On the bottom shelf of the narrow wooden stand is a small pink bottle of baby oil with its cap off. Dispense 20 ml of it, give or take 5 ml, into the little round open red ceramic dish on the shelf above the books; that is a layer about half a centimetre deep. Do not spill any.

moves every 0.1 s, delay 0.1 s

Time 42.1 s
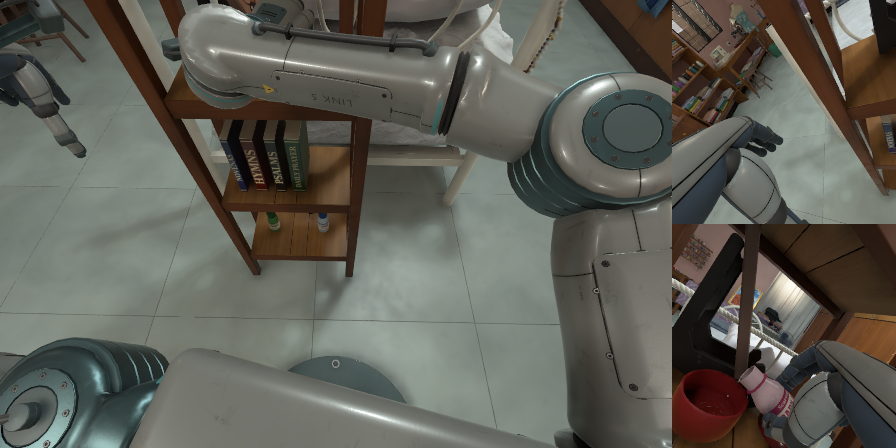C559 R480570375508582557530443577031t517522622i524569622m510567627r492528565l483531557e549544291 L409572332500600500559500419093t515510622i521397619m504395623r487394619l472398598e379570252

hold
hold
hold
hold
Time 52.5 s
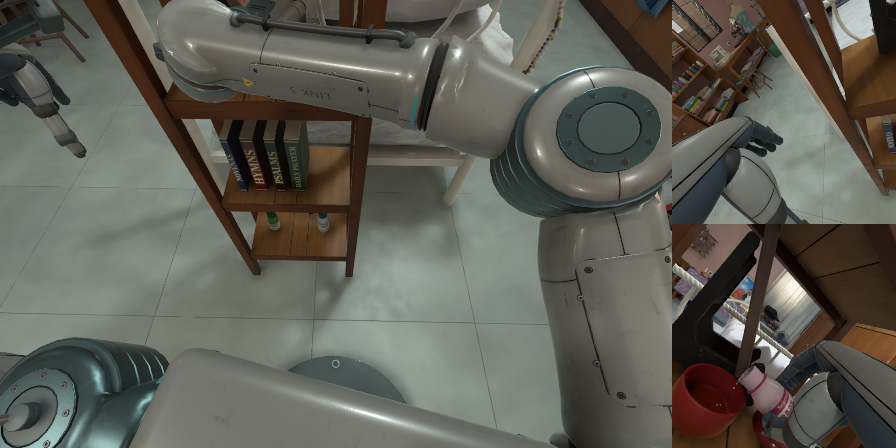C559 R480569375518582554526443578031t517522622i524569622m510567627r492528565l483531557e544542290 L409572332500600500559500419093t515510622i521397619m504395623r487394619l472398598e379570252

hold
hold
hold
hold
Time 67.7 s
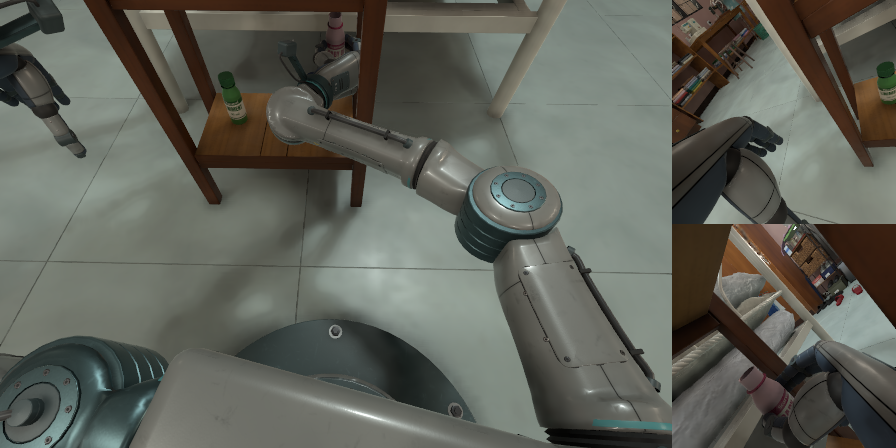C559 R504586402485511598599496515031t517522622i524569622m510568627r492528565l483531557e550576297 L409572332500600500559500419093t515510622i521397619m504395623r487394619l472398598e379569252

R509515503498502500500
R507515503498502500500
R505515502
R504515501499501500500
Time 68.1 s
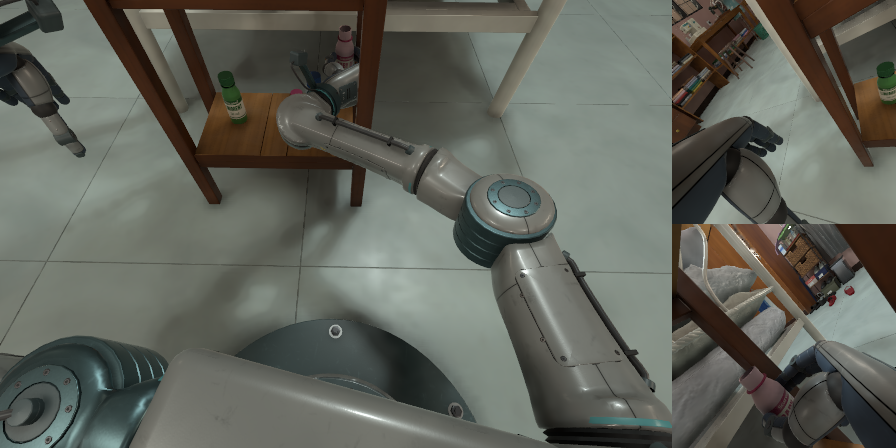C559 R507593403488514598599497513031t517522622i524569622m510568627r492528565l483531557e550579297 L409572332500600500559500419093t515510622i521397619m504395623r487394619l472398598e379569252

R503515501
R501515501499500500500
R500515501498500500500
R500515501
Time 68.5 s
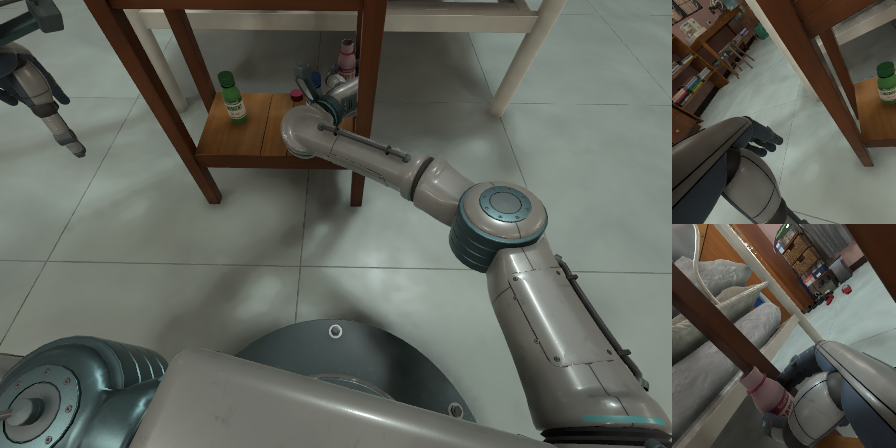C559 R508600404489515598599497512031t517522622i524569622m510568627r492528565l483531557e549582296 L409572332500600500559500419093t515510622i521397619m504395623r487394619l472398598e379569252

R500515501499500499500
R500515501499500499500
R500512501
R500510500
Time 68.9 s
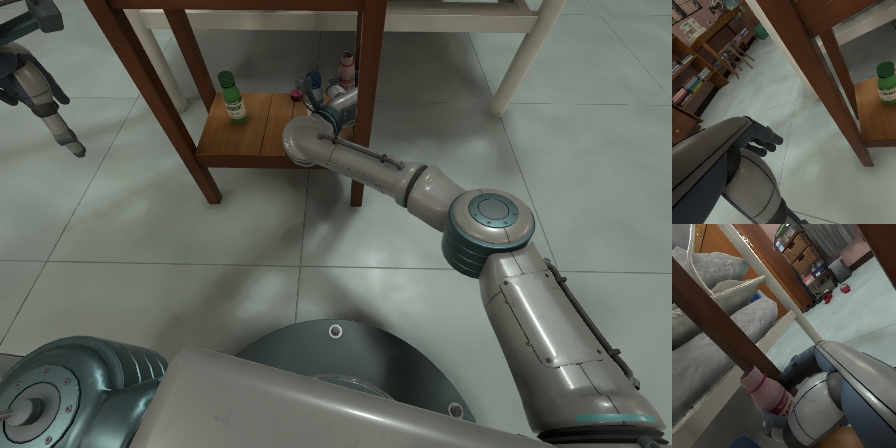C559 R508606404489517598599496512031t517522622i524569622m510568627r492528565l483531557e547585296 L409572332500600500559500419093t515510622i521397619m504395623r487394619l472398598e379569252

R500507500
R499506500
R500505500
R500504500
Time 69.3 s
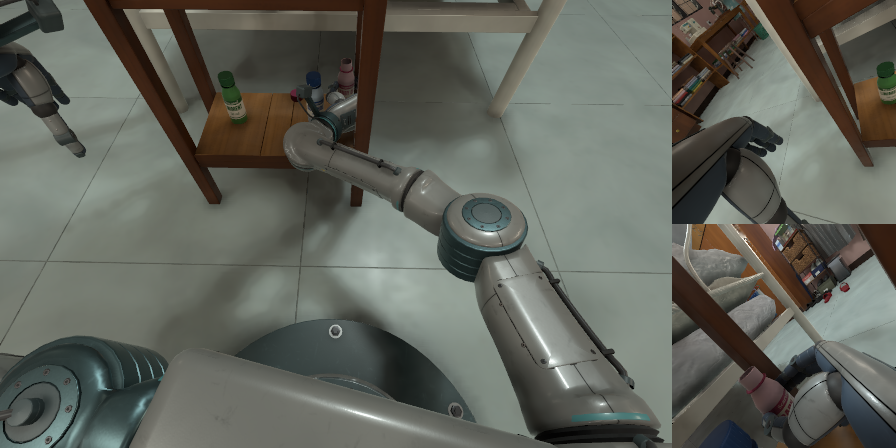C559 R508608404489516598599496512031t518523622i524569622m511568627r492528565l483531557e546586296 L409572332500600500559500419093t515510622i521397619m504395623r487394619l472398598e379569252

hold
hold
hold
Rt499513497i500499500m497487496r500500499
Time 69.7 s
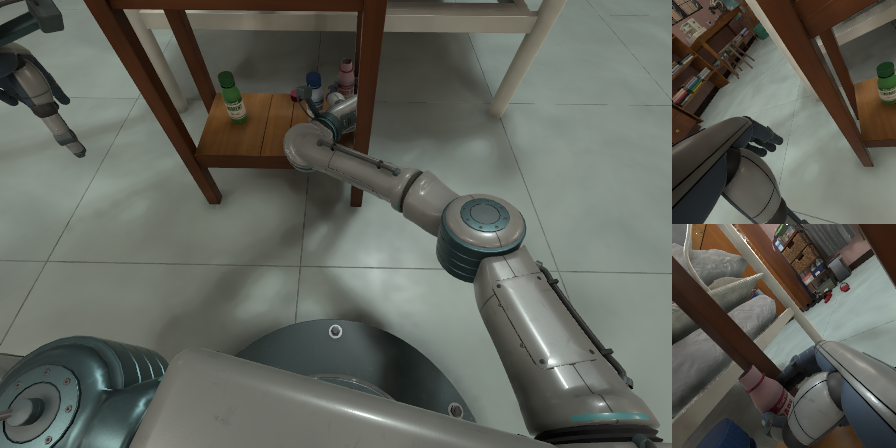C559 R508609404489516598599496512031t518523622i524569622m511568627r492528565l483531557e546586296 L409572332500600500559500419093t515510622i521397619m504395623r487394619l472398598e379569252

Rt499500500i500499500m499500500r500500501
Rt500498500i500502500m500502500r499500500
Rt500496500i500504500m501504499r500500499 L500500500
Rt499491500i500512501m500513497r500500503l500500502
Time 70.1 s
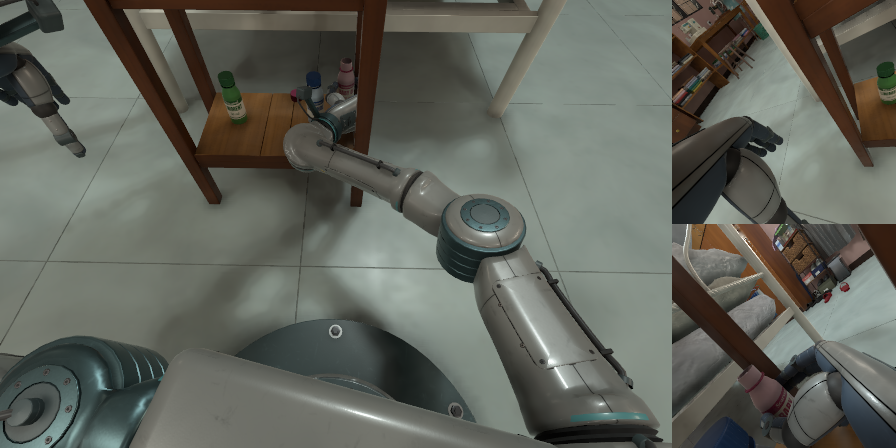C559 R508609404489517598599496512036t519520622i524571622m511571627r492528565l483531557e546586295 L409572332500600500559500419093t515510622i521397619m504395623r487394619l472398598e379569252

Rt498488499i500513501m498519495r500501505l500499506
Rt497494499i500509500m498512496r499501505l499500507
Rt498499500i500501500m497503499r500501503l499501509
R501497500t498502500m497497500r500501503l500501507
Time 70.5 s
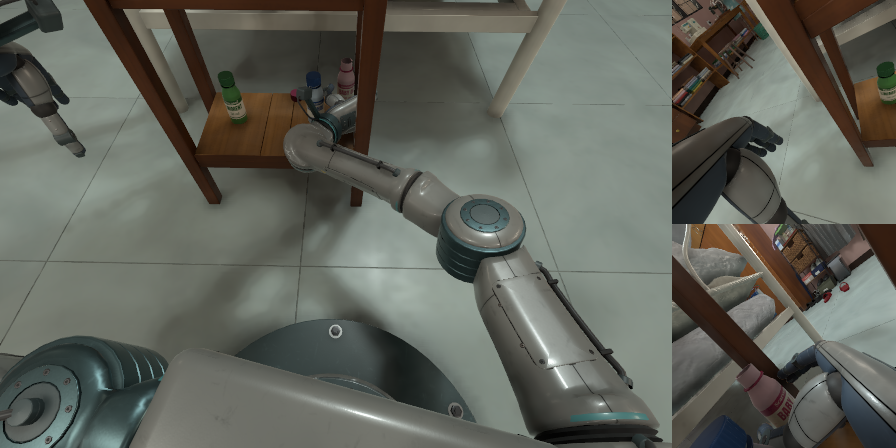C559 R508609404489517598599496512058t516511622i524583623m508586623r492529571l482531564e546586295 L409572332500600500559500419093t515510622i521397619m504395623r487394619l472398598e379569252

R501491499501500501500m498497500r500501503l500501506
R501486498502500502500m499498500r499501503
R501485498502501502500r499501503
R501486499502501502500m500499500r500501503l500501502
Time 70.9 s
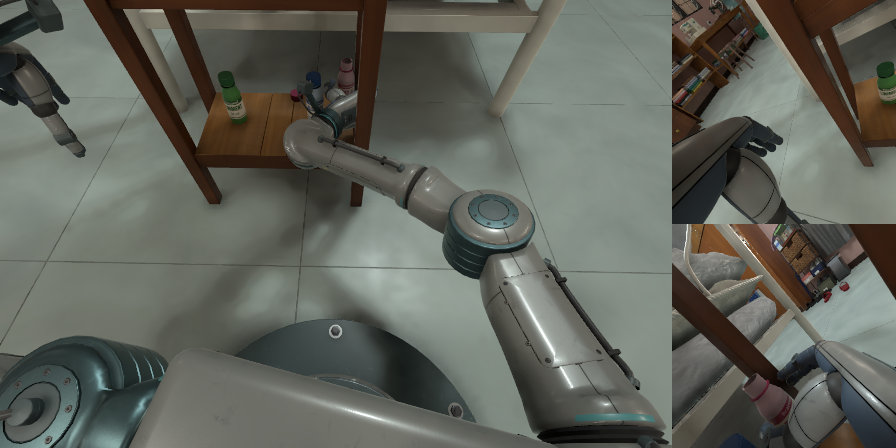C559 R508604404489514598599498511054t515513622i524581623m506583623r491531576l482532569e548584296 L409572332500600500559500419093t515510622i521397619m504395623r487394619l472398598e379569252

R500486499502500502500i500501500
R501485499502500502500r500500501e503497502
R501486499502501501500
R500486499502501501500
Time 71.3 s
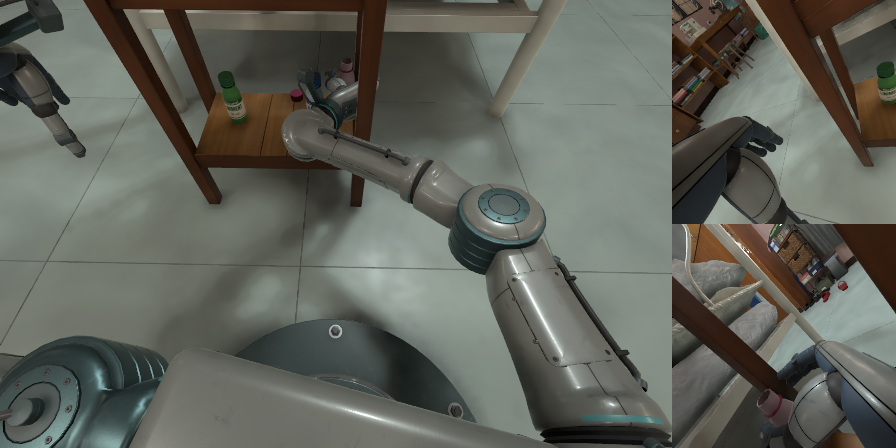C559 R509598403489511599599500511054t515513622i524582623m506583623r491531578l481532570e549582296 L409572332500600500559500419093t515510622i521397619m504395623r487394619l472398598e379569252

R498486499502500501500
R497486499502500501500
R496486498502499502500
R494485497503499502500
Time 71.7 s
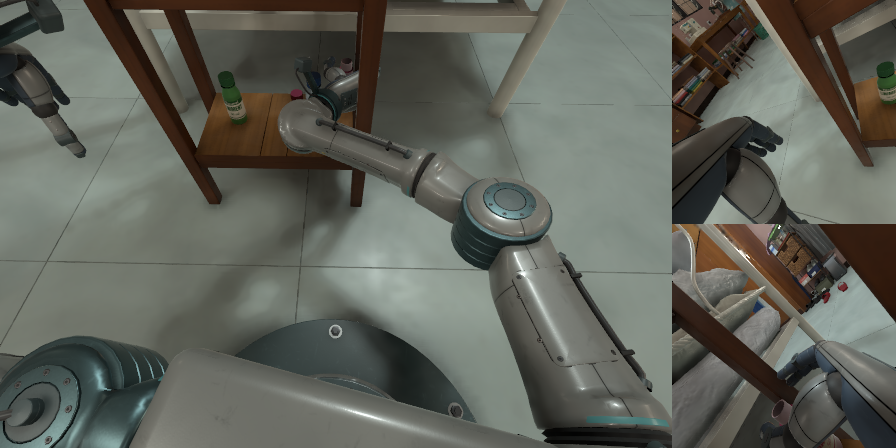C559 R507592403489508599599502511054t515513622i524582623m506583623r491531578l481532570e550579297 L409572332500600500559500419093t515510622i521397619m504395623r487394619l472398598e379569252

R493484497504499501500
R489482496504498501500
R485482494505496501500
R480481490506494500500
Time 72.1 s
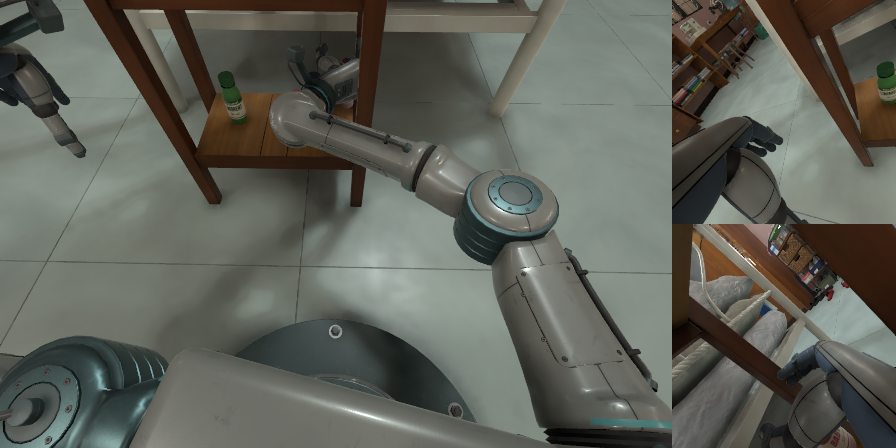C559 R502584401485501599599503515054t515513622i524582623m506583623r491531578l481532570e549576297 L409572332500600500559500419093t515510622i521397619m504395623r487394619l472398598e379569252

R476482485507493500500e500496501
R474485479507494500500e503496499
R473489471505494501500
R477492463503496501500
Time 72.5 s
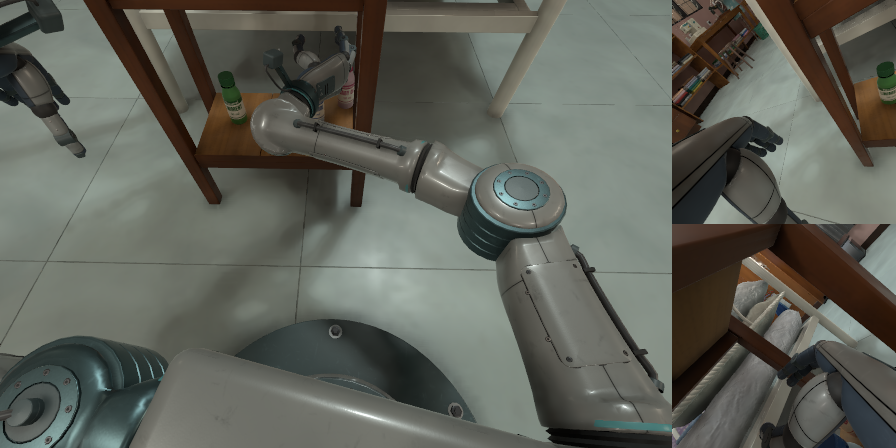C559 R491576391476492597597502525054t515513622i524582623m506583623r491531578l481532570e550573297 L409572332500600500559500419093t515510622i521397619m504395623r487394619l472398598e379569252

R485496456
R492499452
R495500450e505477498
R497500450499501500500e501475497
